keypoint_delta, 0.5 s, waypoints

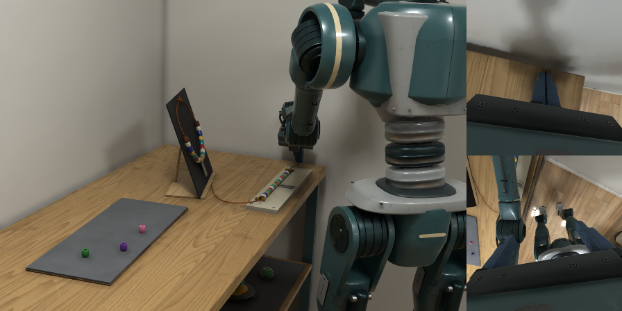R 299 240 1621, 0 100 0, 97 0 24, 110. L 235 579 1960, 19 85 49, 94 0 -35, 1. Base. Camera 601, 1 28 96, 100 -4 0

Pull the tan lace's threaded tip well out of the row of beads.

R500500500 L503501508515500494484500506 B500500500
